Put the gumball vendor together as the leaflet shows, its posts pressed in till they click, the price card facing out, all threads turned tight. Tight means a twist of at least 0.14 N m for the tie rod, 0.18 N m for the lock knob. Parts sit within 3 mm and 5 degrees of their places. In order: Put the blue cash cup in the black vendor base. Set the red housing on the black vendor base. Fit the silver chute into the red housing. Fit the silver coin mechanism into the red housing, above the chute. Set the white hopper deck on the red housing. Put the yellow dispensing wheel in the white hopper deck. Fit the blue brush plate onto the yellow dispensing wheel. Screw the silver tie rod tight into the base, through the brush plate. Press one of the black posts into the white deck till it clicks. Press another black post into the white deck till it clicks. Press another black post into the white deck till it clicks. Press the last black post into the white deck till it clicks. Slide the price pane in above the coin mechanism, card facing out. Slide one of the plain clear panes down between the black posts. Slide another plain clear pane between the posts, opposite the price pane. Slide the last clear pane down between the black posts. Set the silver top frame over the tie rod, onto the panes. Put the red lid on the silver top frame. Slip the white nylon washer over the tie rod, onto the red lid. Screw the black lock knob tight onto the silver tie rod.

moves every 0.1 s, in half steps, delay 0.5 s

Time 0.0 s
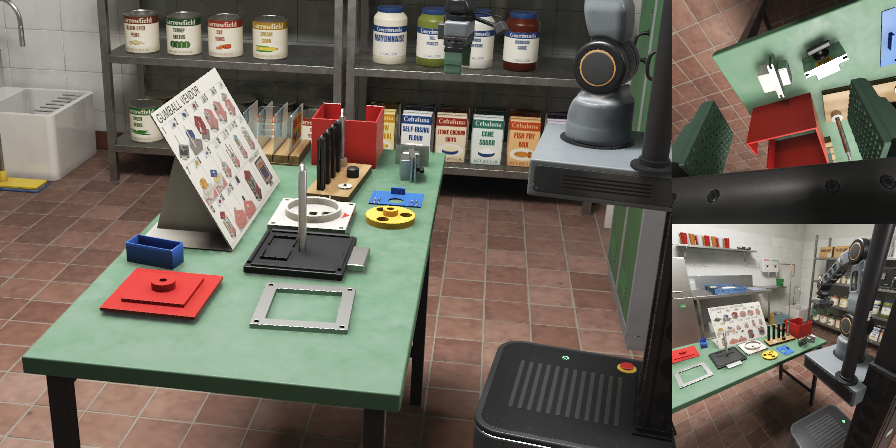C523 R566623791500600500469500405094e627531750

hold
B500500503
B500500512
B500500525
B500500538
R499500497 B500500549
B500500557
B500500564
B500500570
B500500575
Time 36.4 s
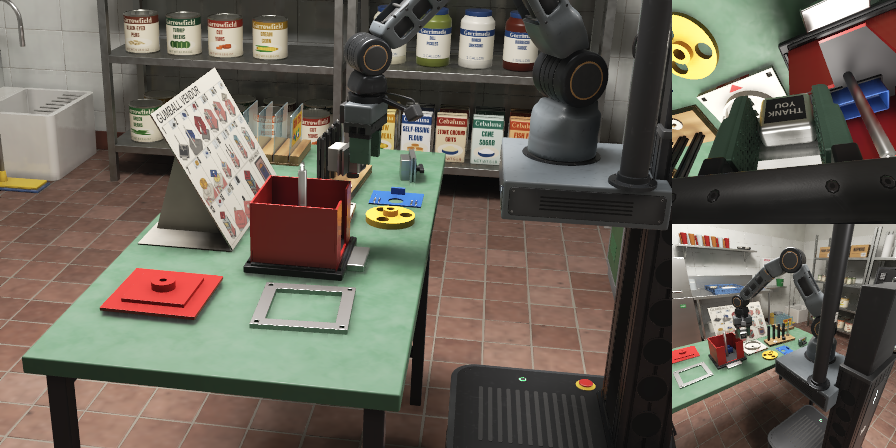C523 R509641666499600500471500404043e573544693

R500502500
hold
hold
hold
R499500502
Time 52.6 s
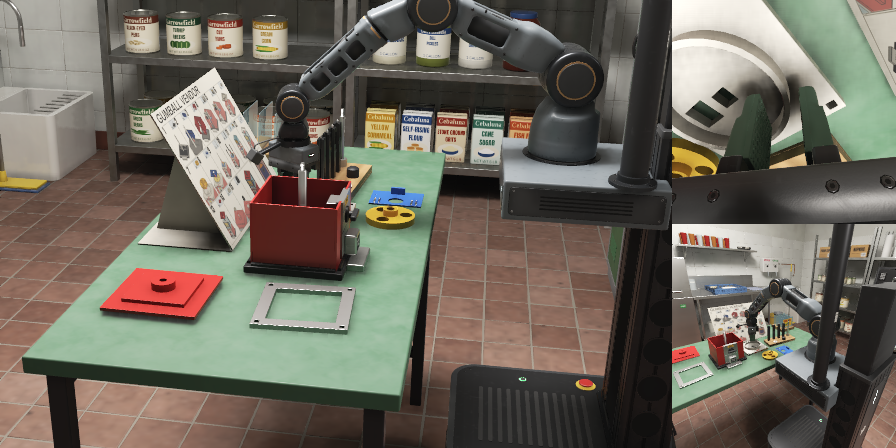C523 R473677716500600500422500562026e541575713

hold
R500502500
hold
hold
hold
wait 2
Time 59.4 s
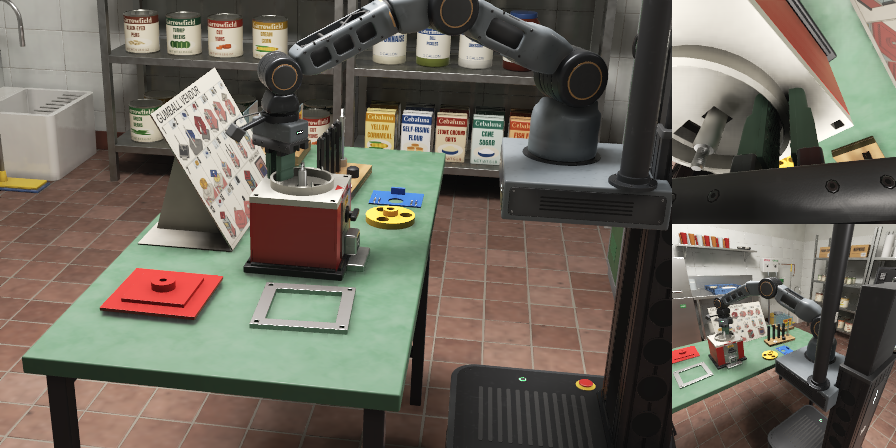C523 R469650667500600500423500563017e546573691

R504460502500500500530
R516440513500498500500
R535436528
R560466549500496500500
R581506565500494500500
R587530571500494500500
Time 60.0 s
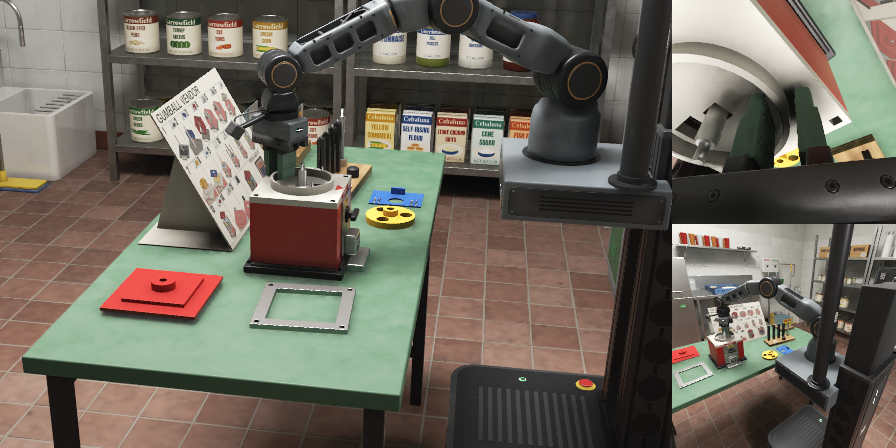C523 R469647667500600500423500563020e546572691

R586536572500494500500
R587538573501494498500
R588538572501494498500
R588538572501494498500
R587542571501494498500
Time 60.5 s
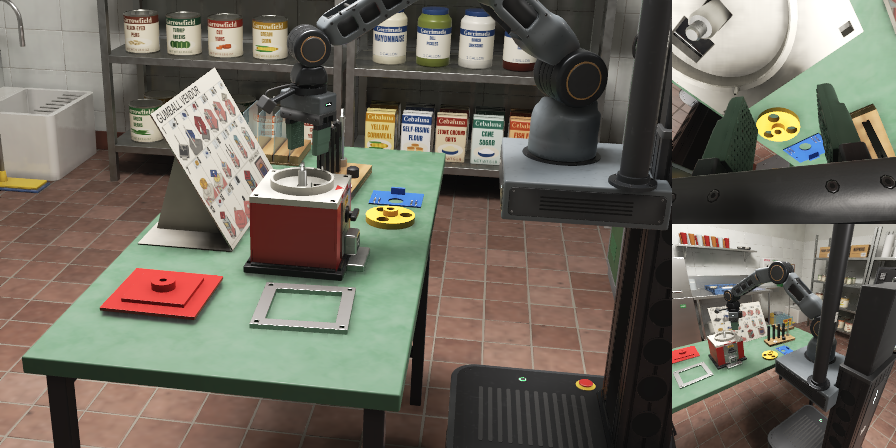C523 R487641681499600500420499560050e560552699

R581552568
R573566558500496500500
R554580543500496500500
R535586528
R517570514
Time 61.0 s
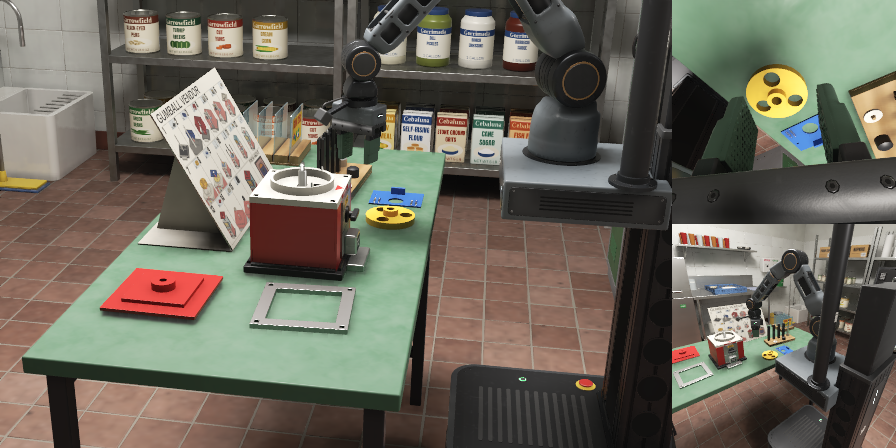C523 R509651698499600500417500556050e569543706

R506546506
R502522501
R500506500
hold
hold
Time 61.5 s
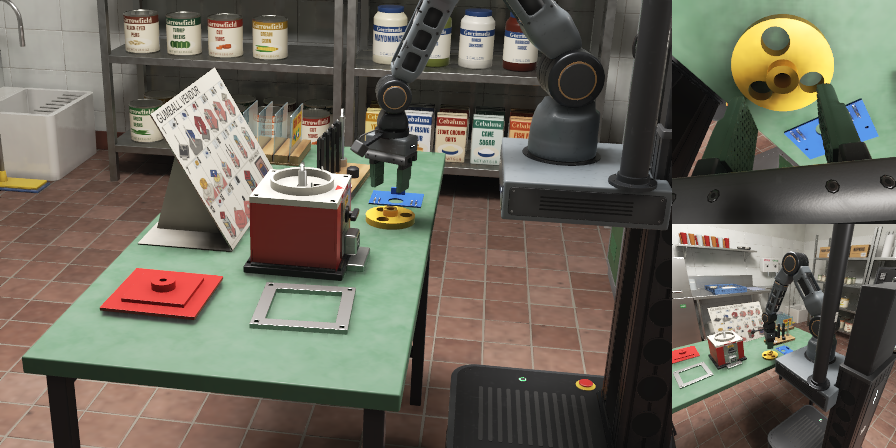C523 R525671710500600500415500553050e566545711

R500516500
R500532500
R498536499
R500530500
R500518500
R500506500
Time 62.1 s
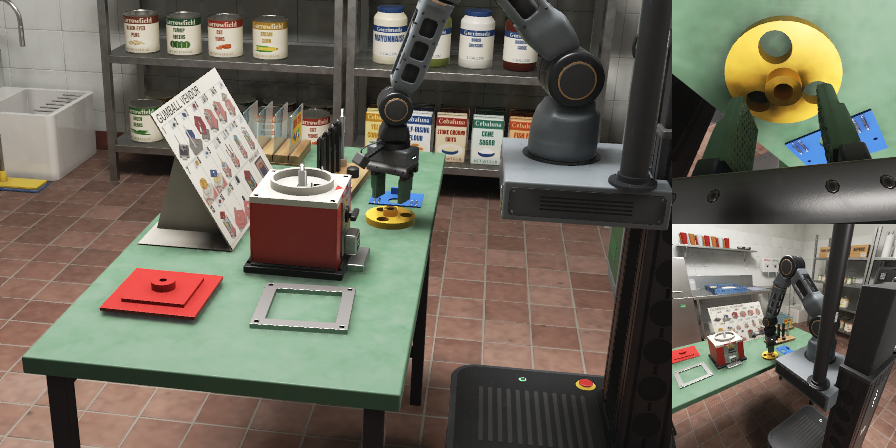C523 R525675710499600500415500553050e560550711

hold
R500500500500498500460
R500500500500498500460
R500502500500500500460
R500502500500500500460
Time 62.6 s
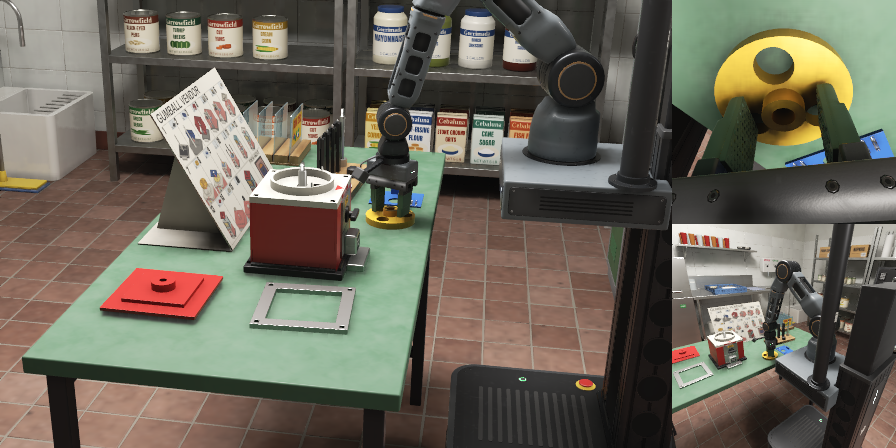C523 R525683710500600500415500553050e556554711

R500500500500500500464
hold
hold
hold
hold
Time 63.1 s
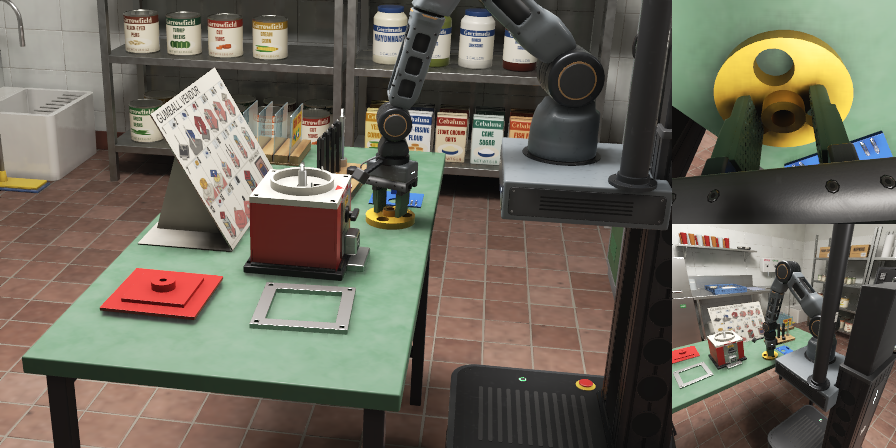C523 R525683710500600500415500553031e556555711

hold
R500478500
R498452499
R495422493
R488402484
R474394468500502500500
R459398450500504500500
R446410436501506498500
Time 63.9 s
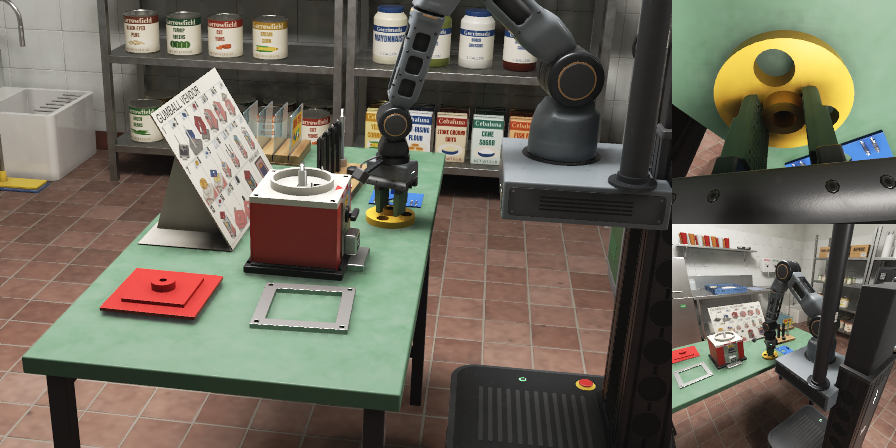C523 R525680710499600500415500553030e559551711

R438420427501506498500
R433432419498506499500
R430440416497506501500
R429444413499506502500
R429444413500506500500
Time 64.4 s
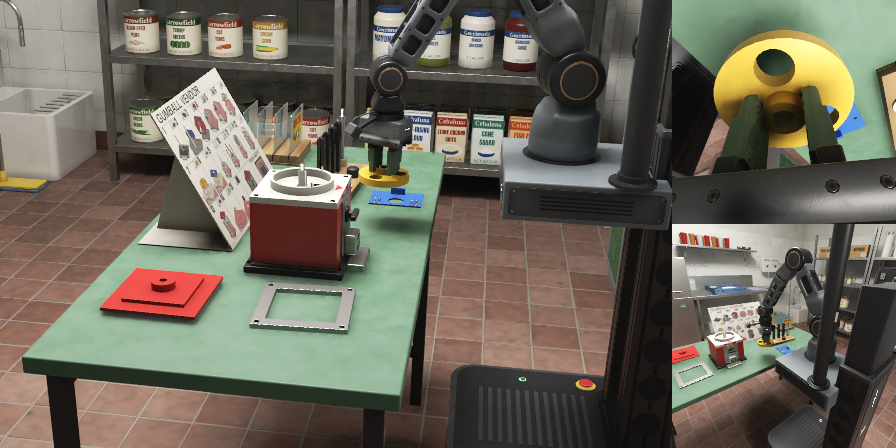C523 R518653702499600500416499555030e574540707

R428444415500506500500
R428448415499506502500
R434476420499504502500
R445506433499504502500
R466528463
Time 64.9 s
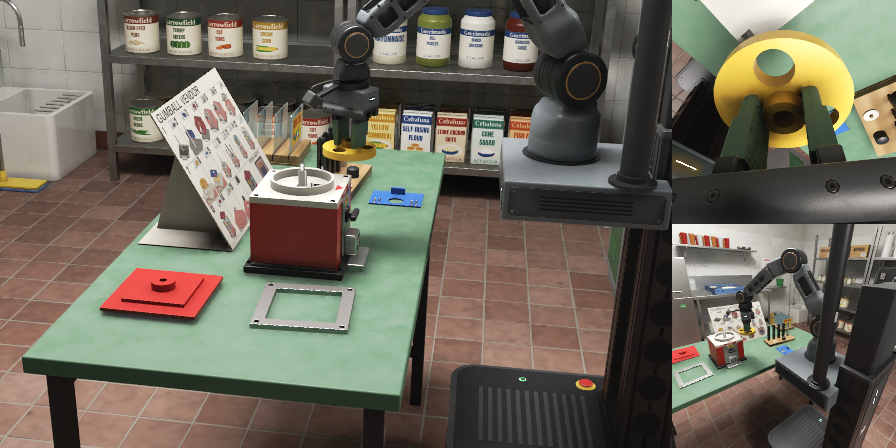C523 R500637682500600500419500559030e570544701

R486536488
R498524499
R500510500
hold
hold
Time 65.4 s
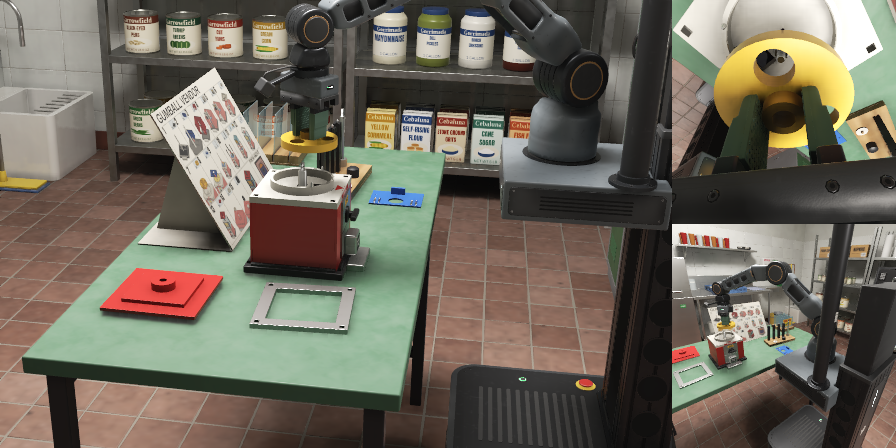C523 R482628660500600500422500563030e558557690

hold
hold
R502512501
R502526501
R500530500
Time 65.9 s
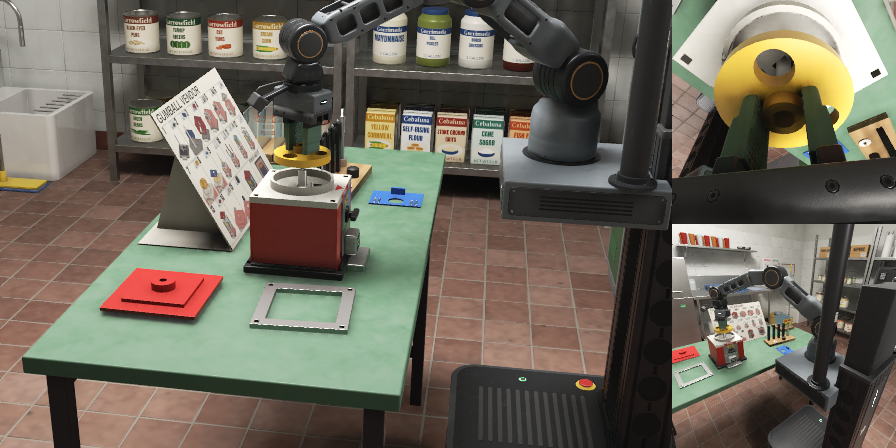C523 R480634659499600500423500563030e556560689

R500530500
R502534501
R502536501
R500528500
R500520500
hold
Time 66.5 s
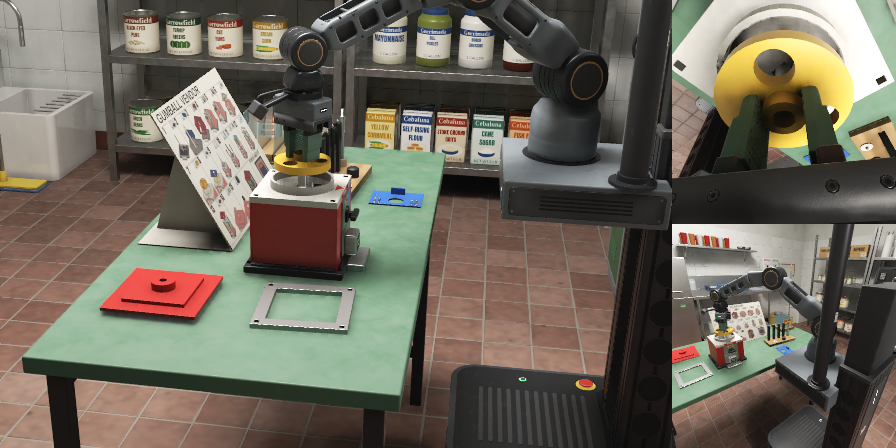C523 R480639659499600500423500563030e554562688

R500502500
hold
hold
R500502500500500500512
hold
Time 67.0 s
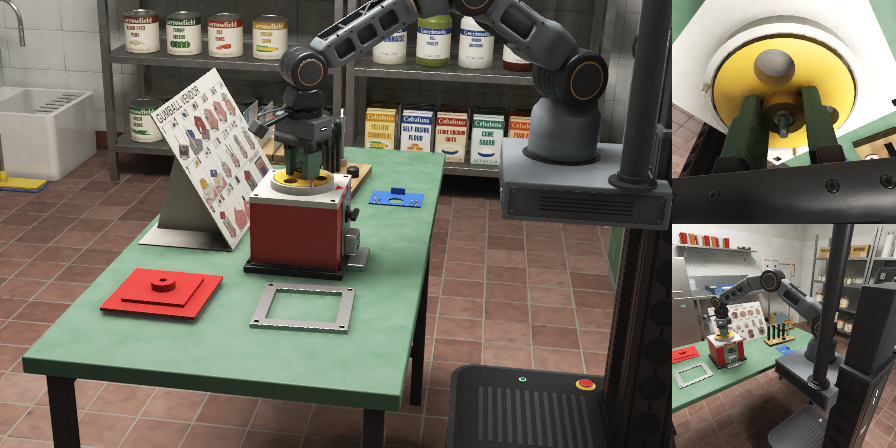C523 R480646659499600500423500563030e553564688

hold
hold
hold
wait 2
R499476502
R502456508500496500480
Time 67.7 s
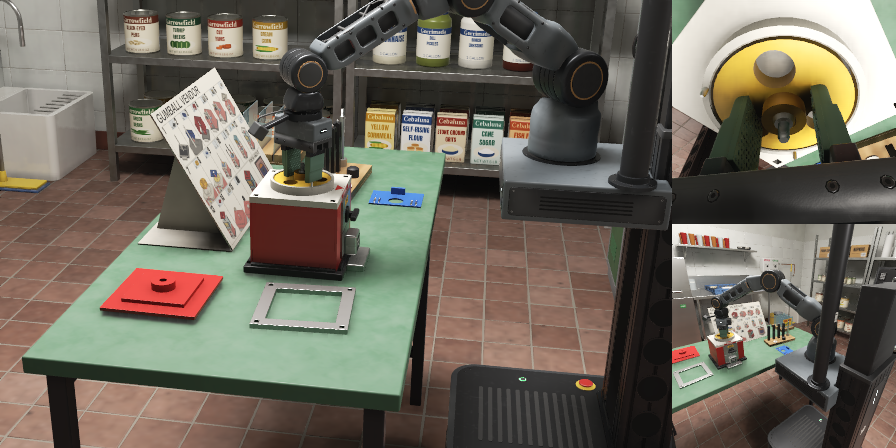C523 R480647659499600500423500563042e553564688

R519452536498478499500
R536464568498456499500
R547496592500442500500
R555530603500434500500
R556546606501430498500
R556546606501428498500
R556546606500430500500
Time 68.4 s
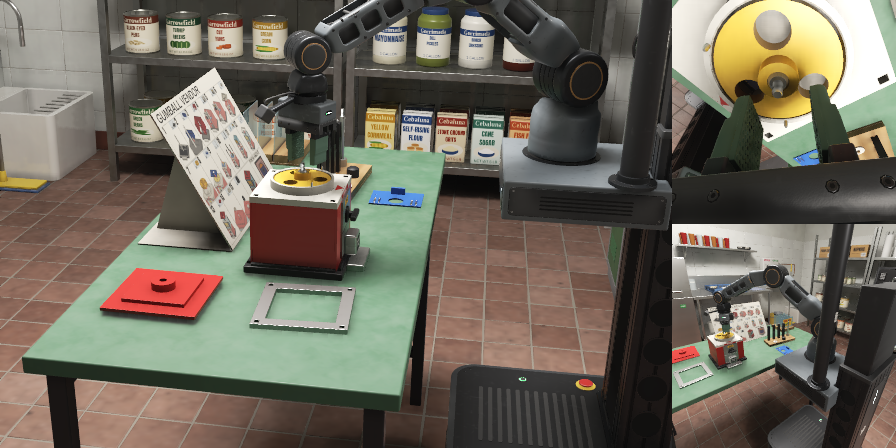C523 R484638666500600499413500549031e558555693

R556546606500430500500
R556546606502430501500
R557546604502430501500
R556546606500430500500
R556546606501430498500
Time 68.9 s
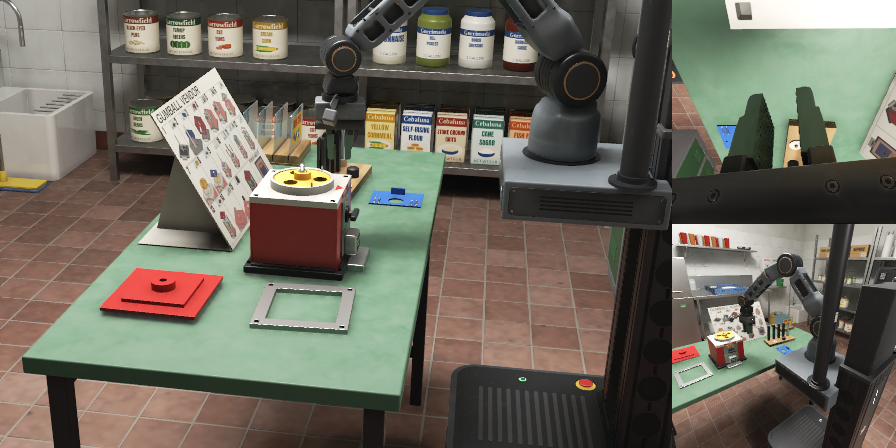C523 R499647692500600499400500492022e565547703

R556548606503428499500
R554546605502430501500
R551544601500434500500
R547544592500440500500
R531544563502458501500
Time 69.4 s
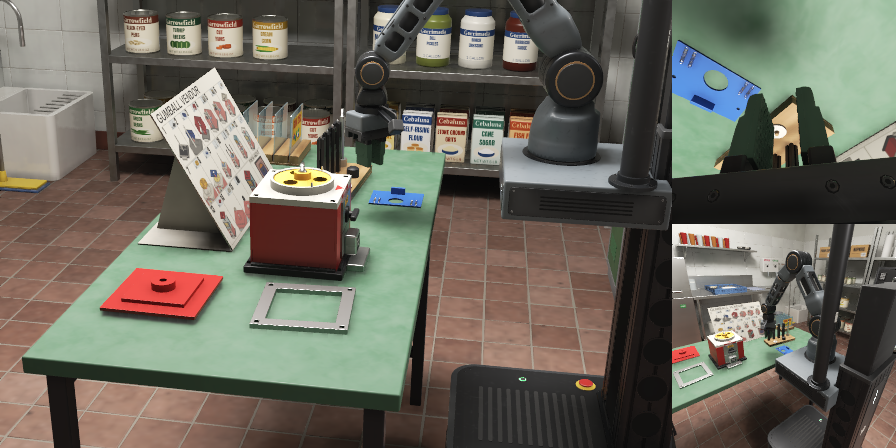C523 R515660721500600499426499433022e568544715

R515538531503478499500
R503522511
R500508504500498500500
hold
hold
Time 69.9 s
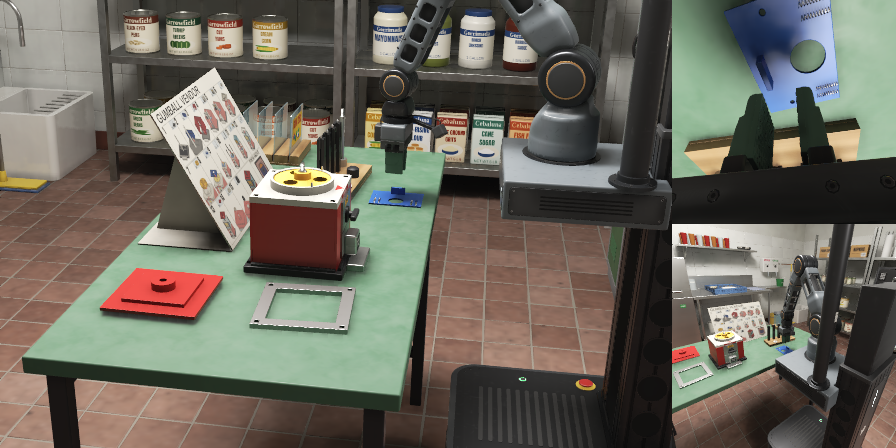C523 R530673747499600499477499403022e567547730

hold
hold
R499516497
R499534497
R498540499
R500536500
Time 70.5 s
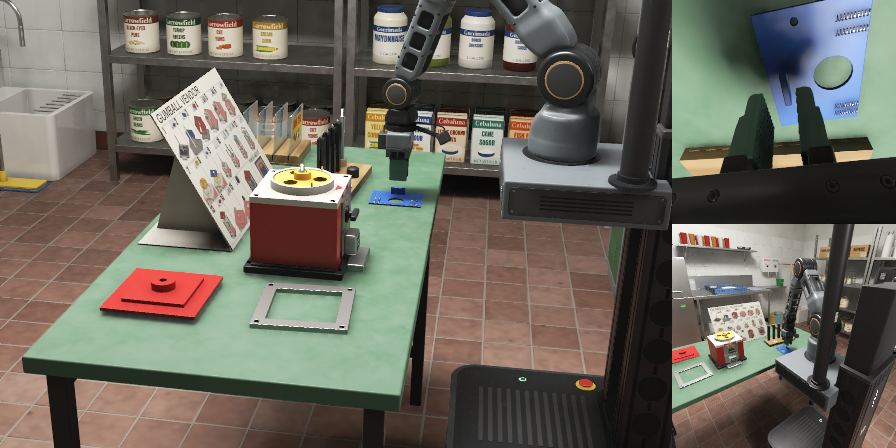C523 R531677750500600500484500401022e564551734

R500522500
R500506500
hold
R500500500500500500478
hold
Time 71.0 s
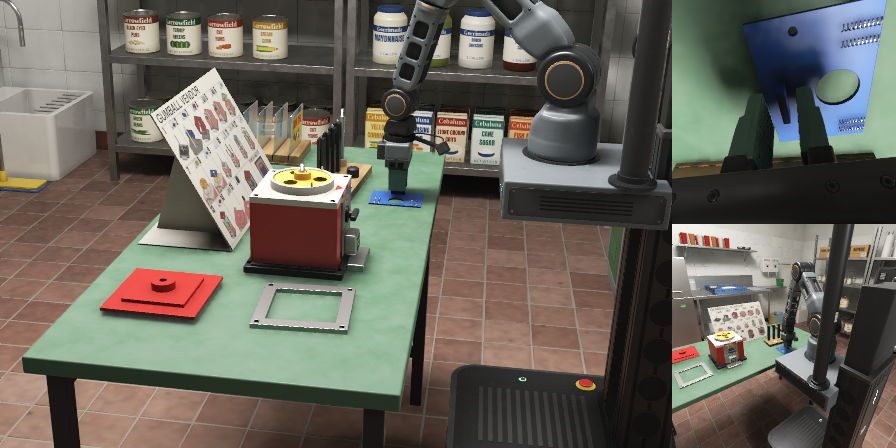C523 R531685749500600500484500401022e559556736

hold
hold
hold
hold
hold
hold
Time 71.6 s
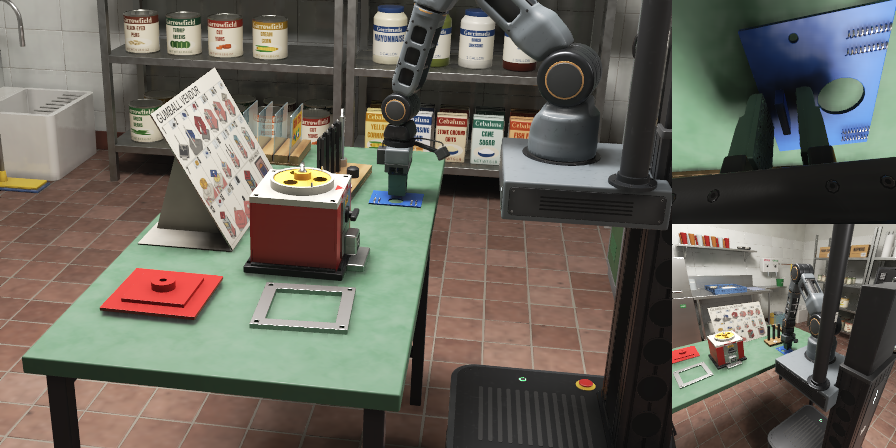C523 R531686749500600500484500401020e558557736

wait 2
R501480498
R498454495500502500500
R493424480500510500500
R484406459500520500500
R474406435500530500500
R467418415500540500500
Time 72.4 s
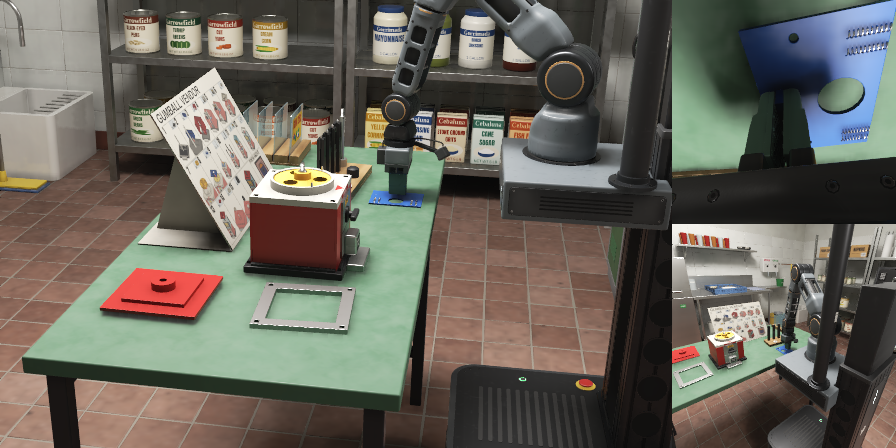C523 R531685749500600500484500401005e559555736

R460432403498548499500
R456442394498550499500
R455448391498552499500
R455450391498554499500
R453450390498554499500
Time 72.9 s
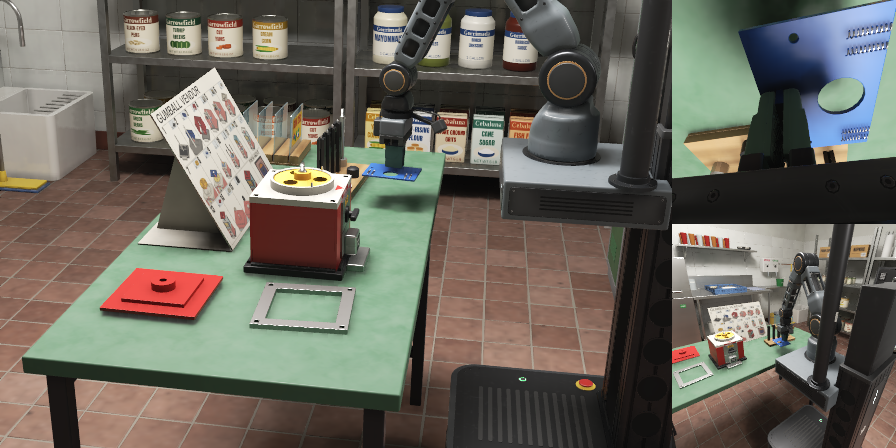C523 R528665741499600501470500405005e570544726

R453450390500554500500
R454452388500554500500
R454452388497552501500
R453452390497552501500
R453452390500554500500
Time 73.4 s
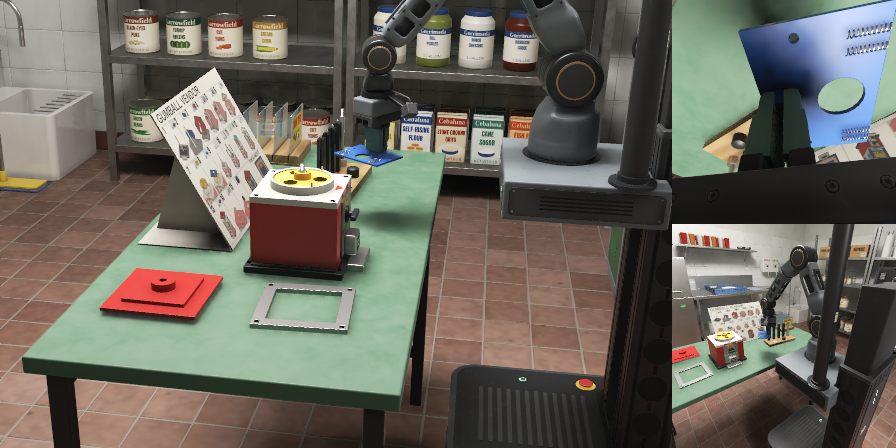C523 R515649713500600500429500429005e575539712

R453452390500554500500
R456462394499550502500
R465504414499542502500
R476550441499530502500
R487564470499516502500
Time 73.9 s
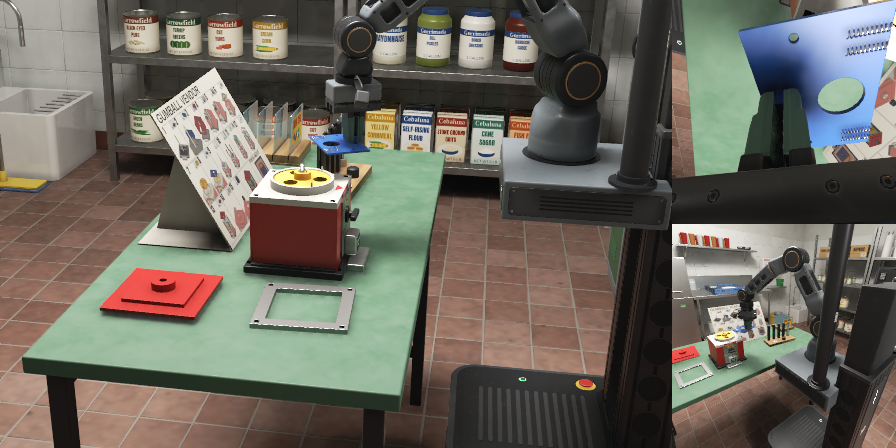C523 R501633680500600500403500478005e571544699

R496550491
R499528502
hold
hold
hold
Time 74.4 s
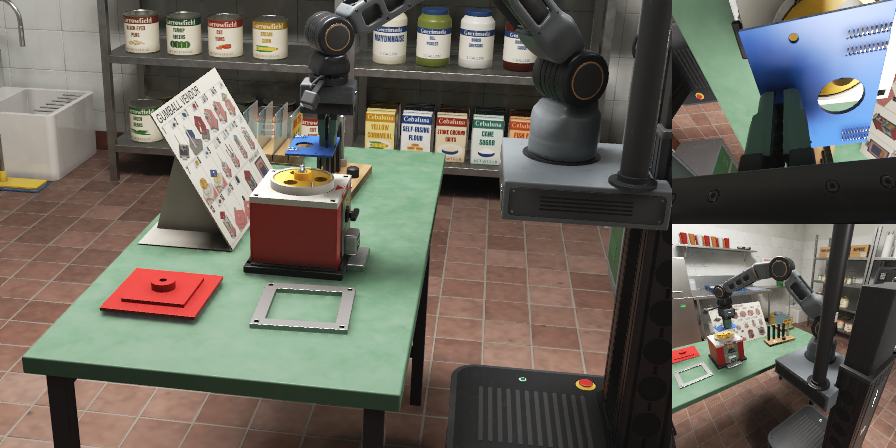C523 R491632658500600500401500514005e563552690

hold
hold
R502504501
R502510501
R500512500
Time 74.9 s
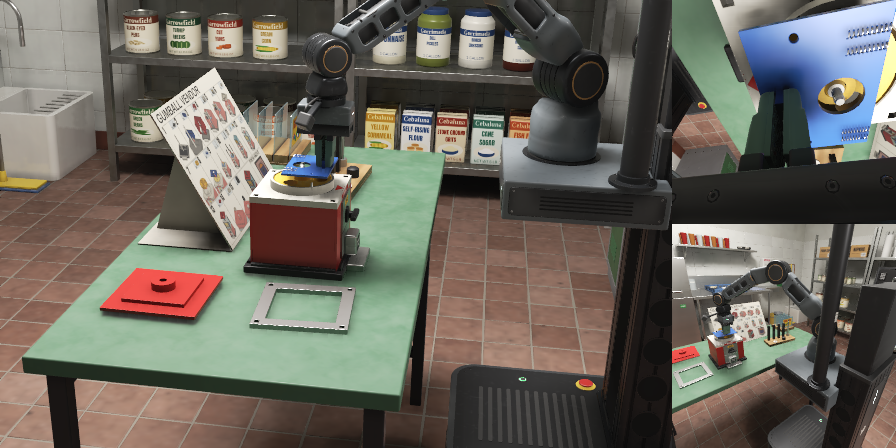C523 R491639657499600500401499516005e561555689

R500510500
R500510500
R500512500
R499512502
R499510502
R500508500
hold
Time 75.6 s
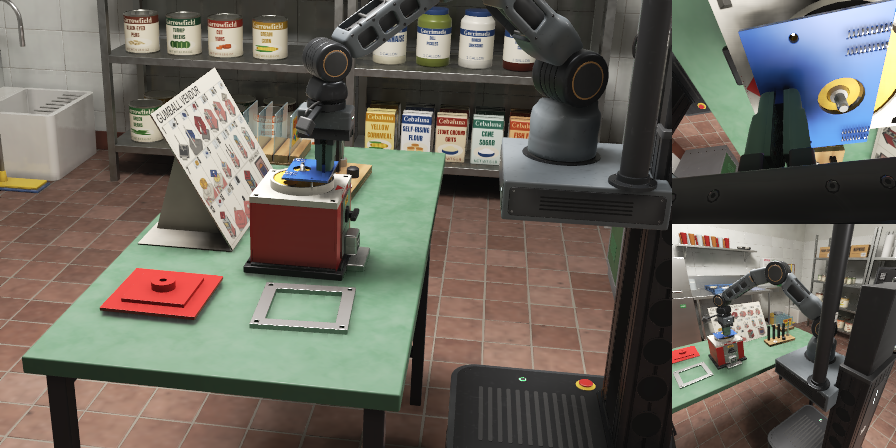C523 R491642657499600500401499516005e560555688

hold
R500502500500500500510
hold
hold
hold
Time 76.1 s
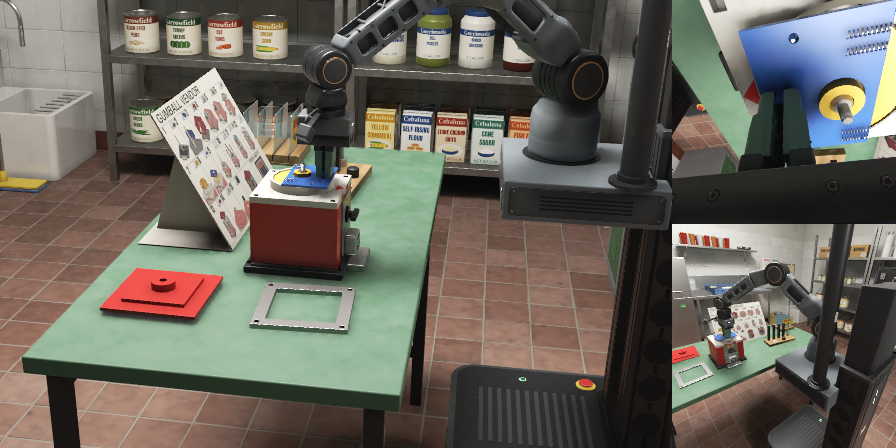C523 R491644657499600500401499516005e560556688

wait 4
R500478500
R502460505500494500517
R502458533500472500500
R501468564498448499500
R503482591498434499500
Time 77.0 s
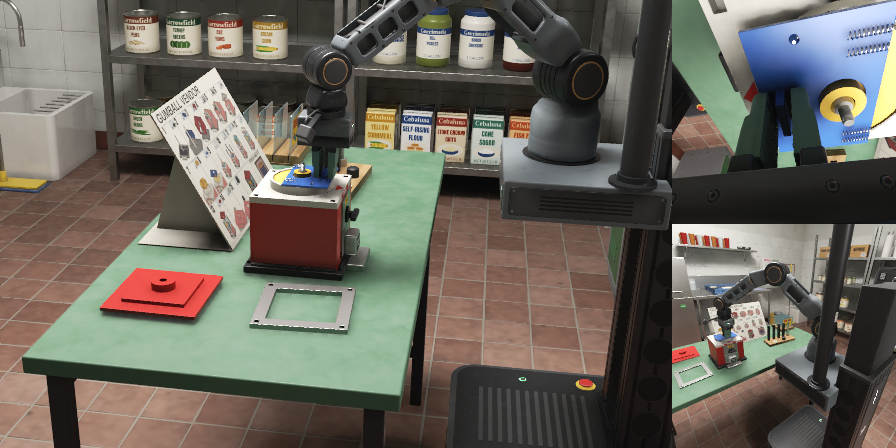C523 R491645657499600500401499516015e560556688

R504496605501430498500
R504502609501428498500
R504502612500428500500
R504500612500428500500
R505500610500428500500
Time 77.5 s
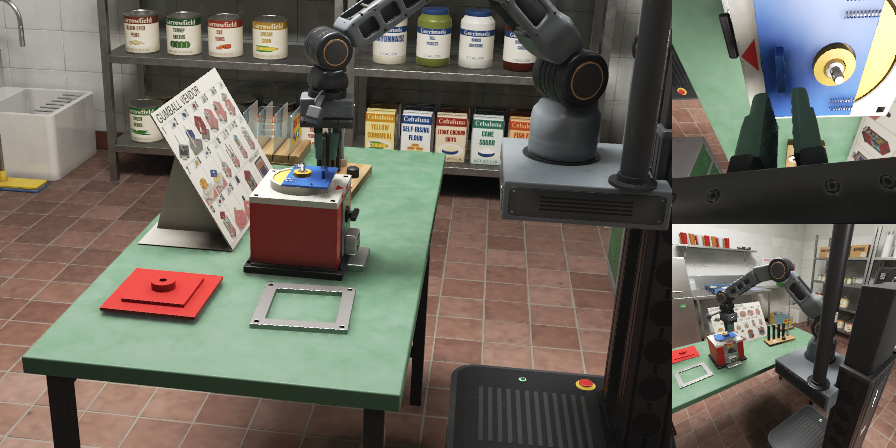C523 R491636667499600499401499489024e564550695

R504502609500428500500
R505502610502428501500
R503502611502428501500
R503502611500428500500
R503502611500428500500
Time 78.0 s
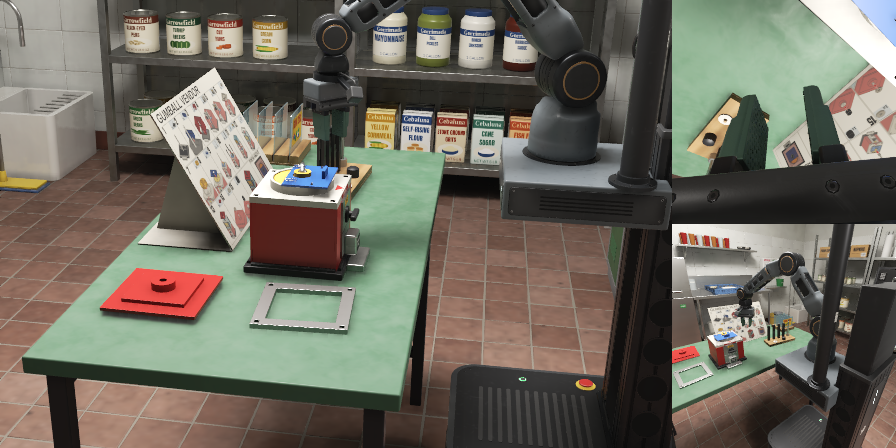C523 R493636697500600499430499429032e567545708

R505500610502428501500
R505500610502428501500
R504502609502428501500
R503502611500428500500
R503502611500428500500
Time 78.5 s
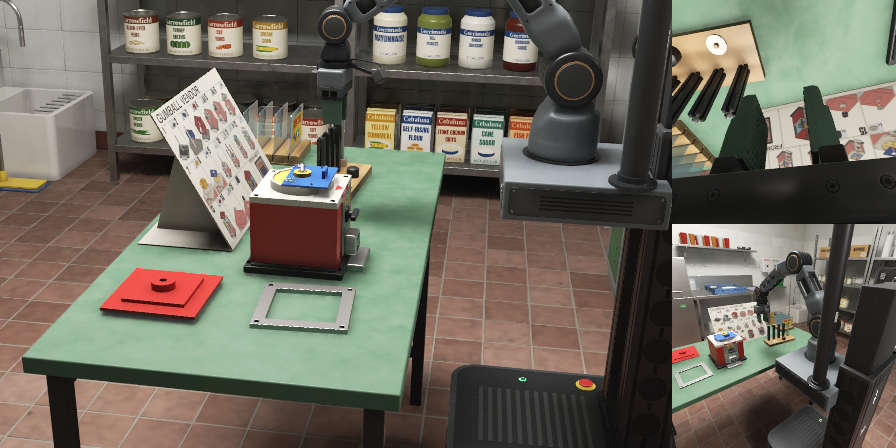C523 R495637725500600499484499401032e567545717

R504502609502428501500
R504502609502428501500
R505502603502432501500
R503506591502438501500
R502516558500452500500
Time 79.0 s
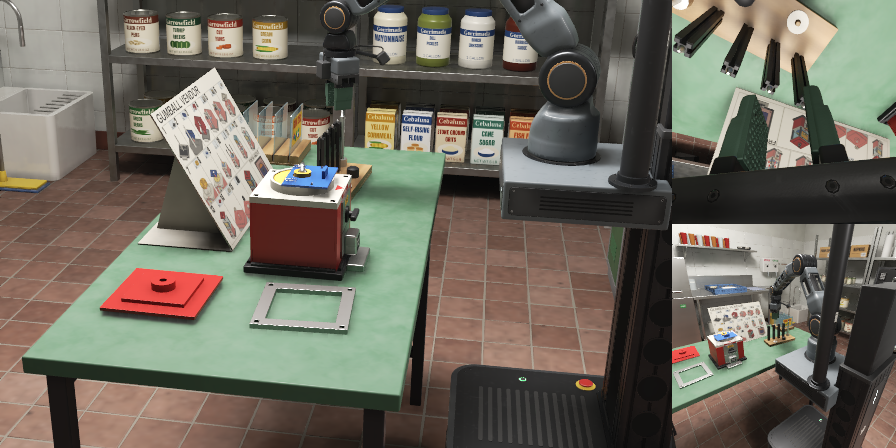C523 R497637755500600499550500413032e566547729

R501524528500468500500
R500518509
R499506502502496501500
hold
hold
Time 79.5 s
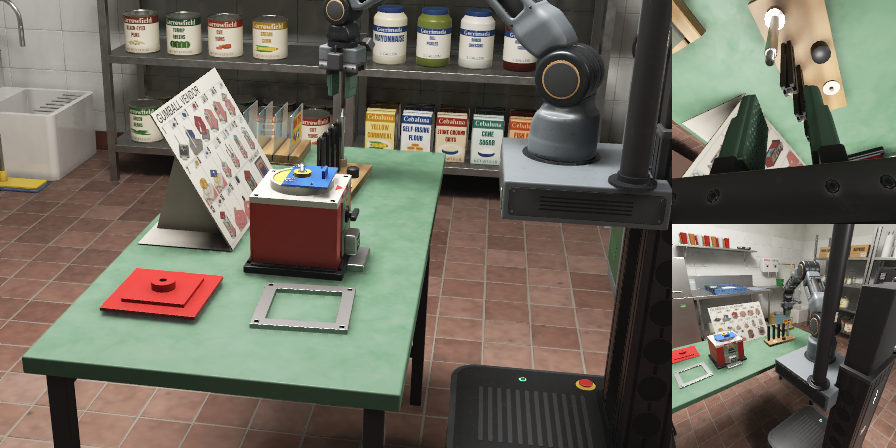C523 R499638786500600500594500465032e564555744

R501514498
R502530496
R501542498
R501548498
R502550501
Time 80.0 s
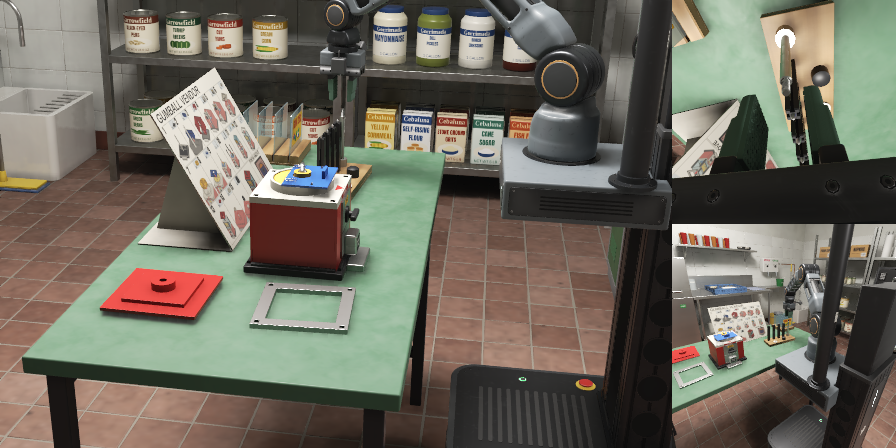C523 R499641788500600500597500475032e563557745

R500550500
R500542500
R500532500
R500516500
hold
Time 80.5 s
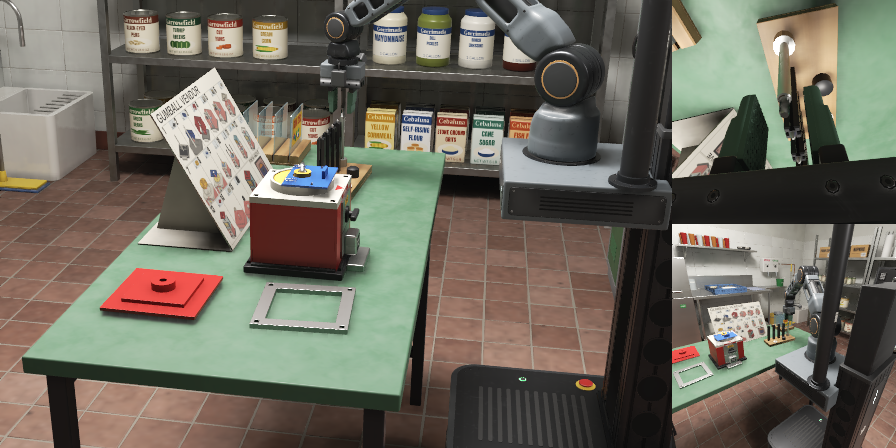C523 R499651787500600500597500475032e560561747

R500500500
R500500500500500500468
hold
R500500500
hold
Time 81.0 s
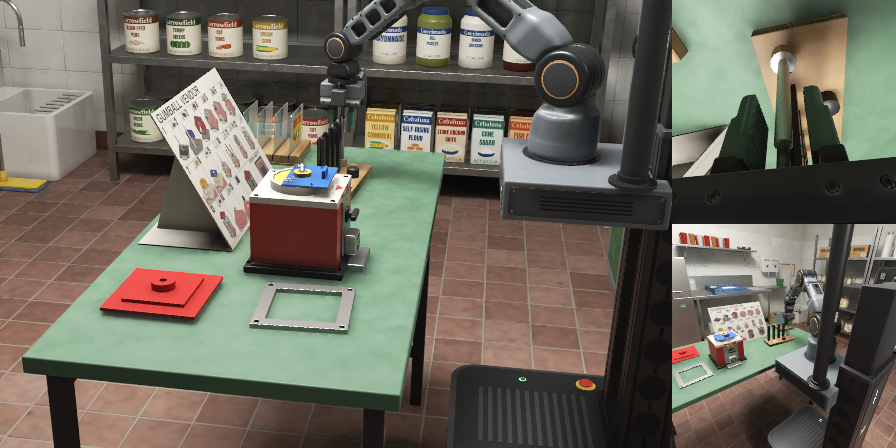C523 R499660788500600500597500475032e558564748

hold
hold
hold
hold
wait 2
R500480500
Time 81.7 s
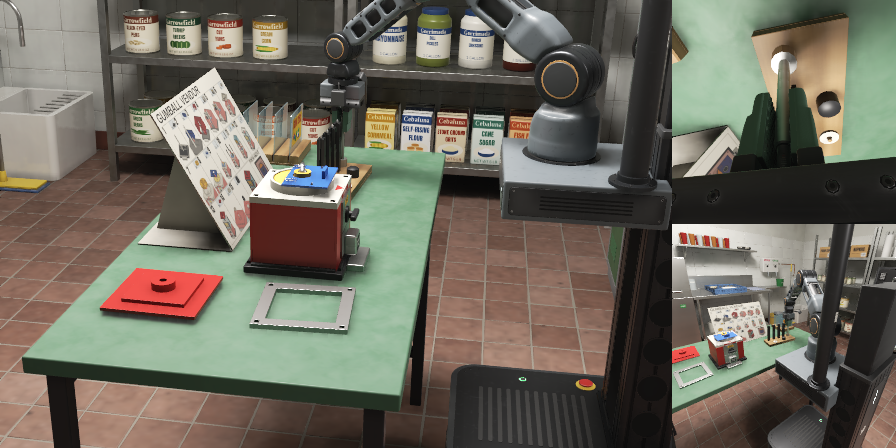C523 R499660788500600500597500475012e558564748

R500454500
R500424500
R500400500
R499384497
R499378490500496500500
R496386466500486500500
R493400439500474500500
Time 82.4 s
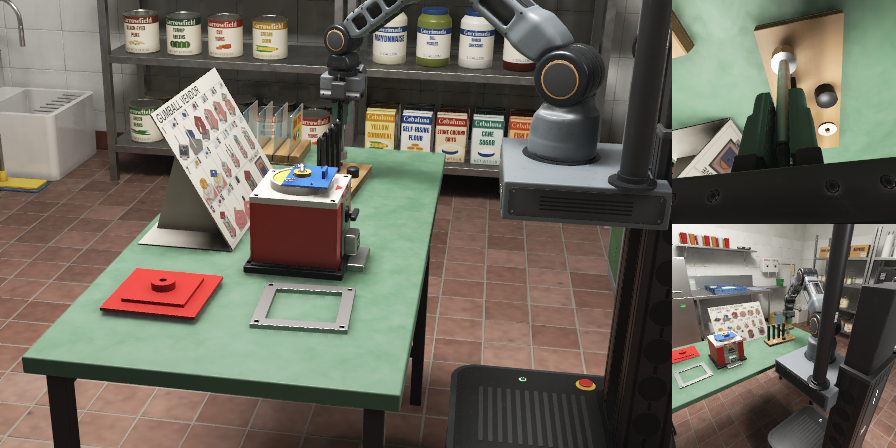C523 R499653787500600500597500475011e559562747

R489426412500460500500
R486450392498452499500
R485472382498448499500
R485486378500446500500
R486494376500446500500
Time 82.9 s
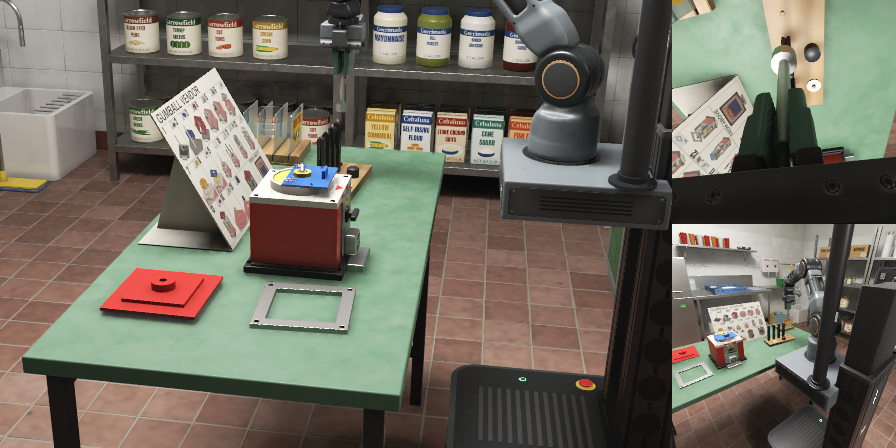C523 R498620780499600501599501485011e569548738

R484494375498446499500
R483496377498446499500
R485496378500446500500
R486496376500446500500
R483494377497446501500
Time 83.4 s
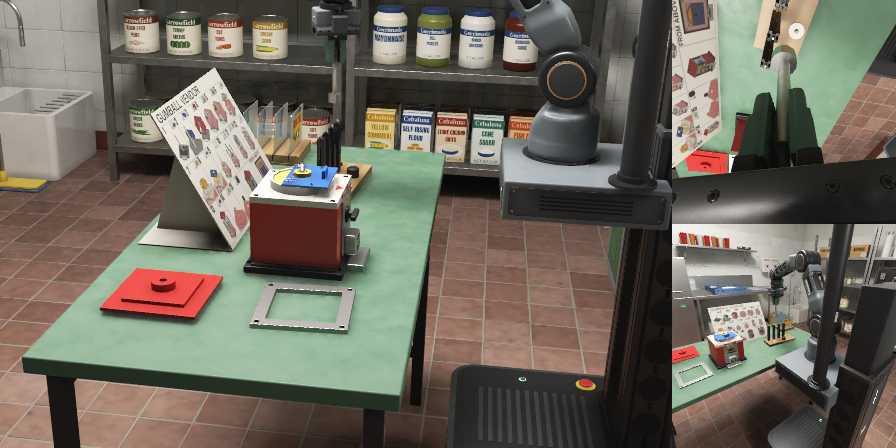C523 R494612748500600501594500534011e572542724

R483496377497446501500
R483496377500448500500
R485496378500448500500
R485496378498446499500
R485494378498446499500
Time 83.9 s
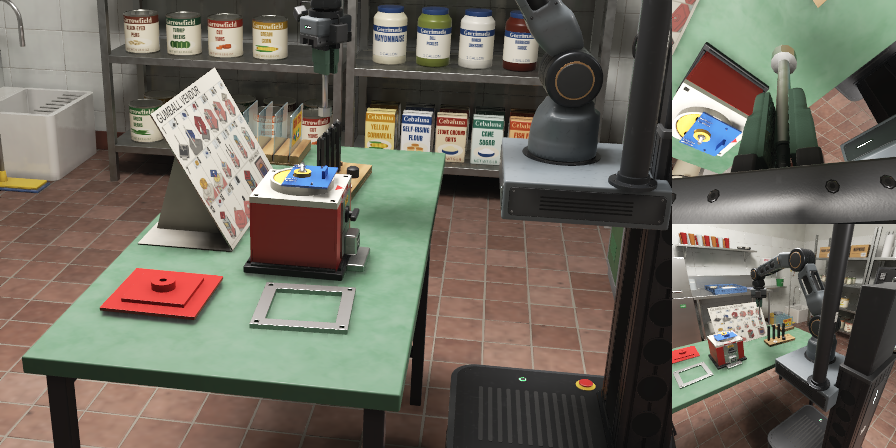C523 R489611717500600501569499573011e572542715

R483496377499446502500
R484500384499450502500
R487506399498456499500
R491522438498472499500
R497532476500488500500
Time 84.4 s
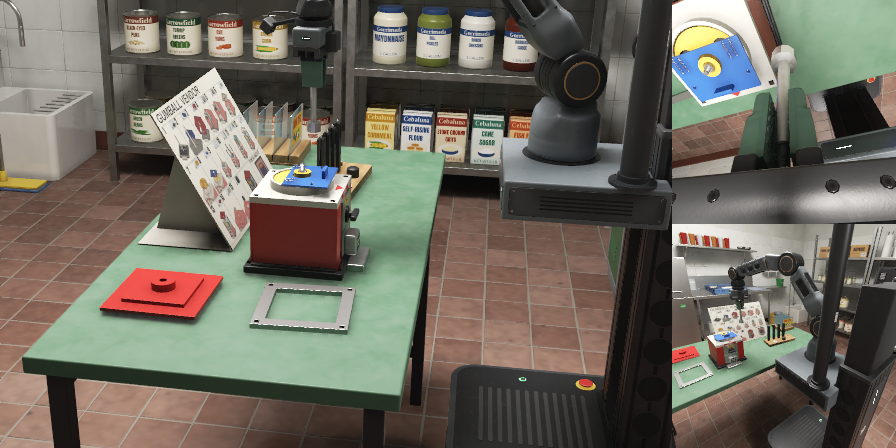C523 R484610683501600500524500597011e566546703

R499522497
hold
hold
hold
hold
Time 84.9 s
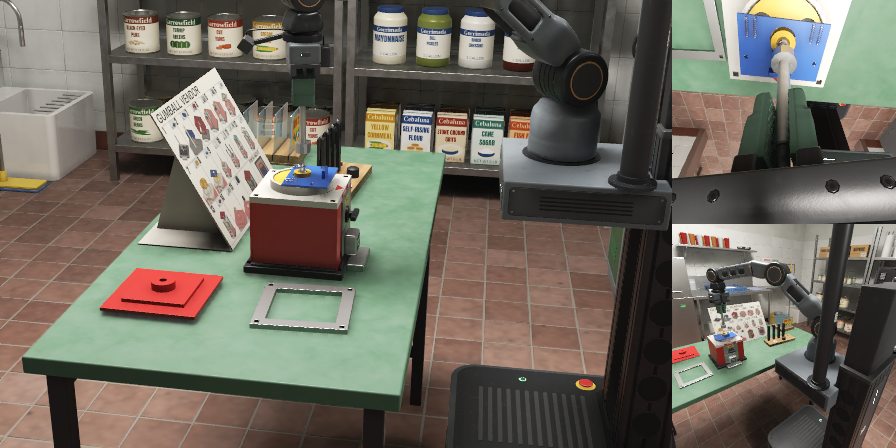C523 R480614658500600500485500599011e558557690

hold
R502502501
R502506501499500502500
R502508501
R502508501499500502500
R502510501
R502510501499500502500
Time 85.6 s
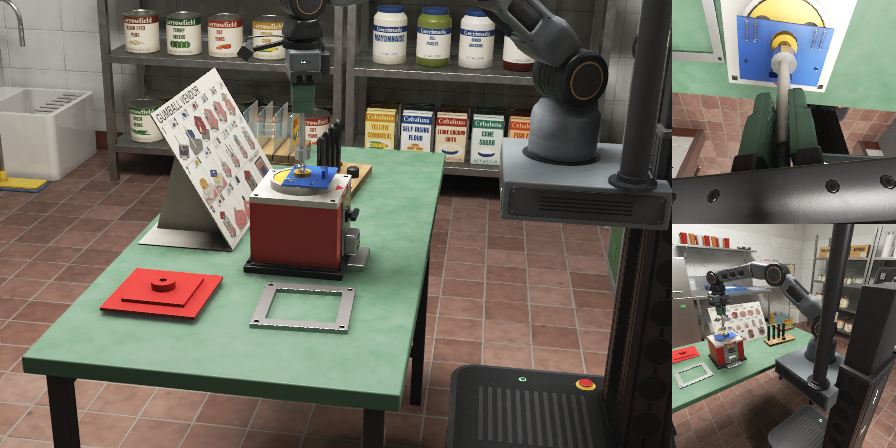C523 R480615658500600500485500599011e558557690

R502510501
R502510501
R499510502
R502498501
hold
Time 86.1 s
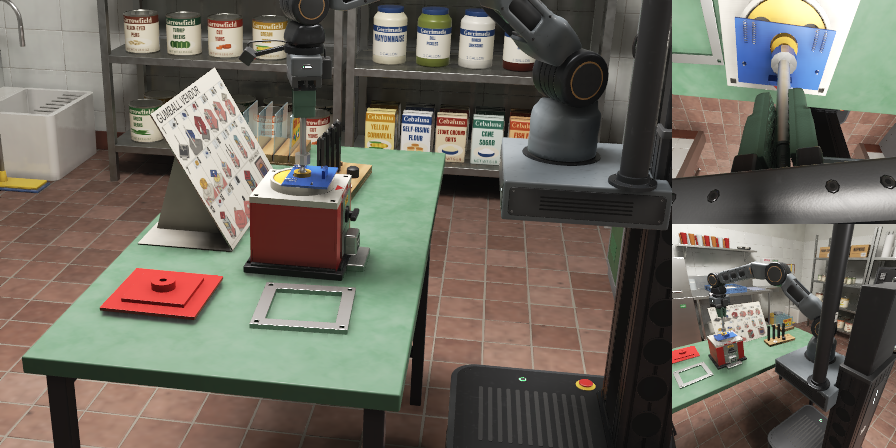C523 R481618659499600500485500599011e559556690

hold
hold
hold
hold
R502498501498550499500
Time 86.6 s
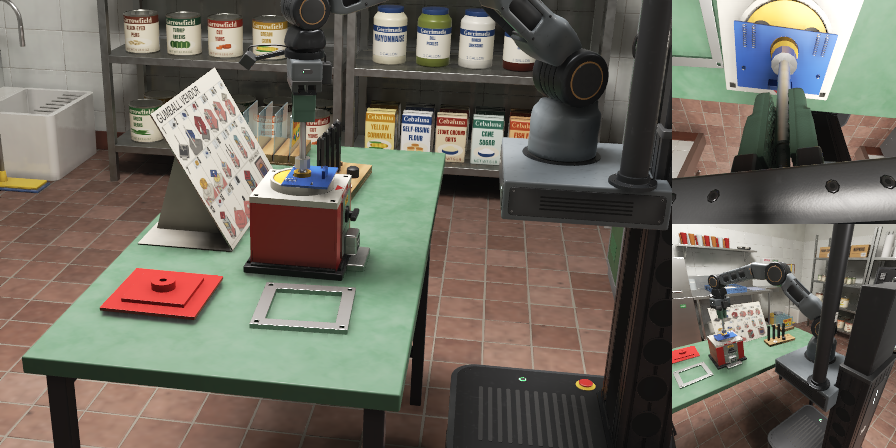C523 R481619659498600499485500599011e559556690

R502498501498600499500
R502498501498616499500
R502498501496616498500
R502498501496618498500
R502498501496618498500
R502498501496618498500
R504498502498618499500
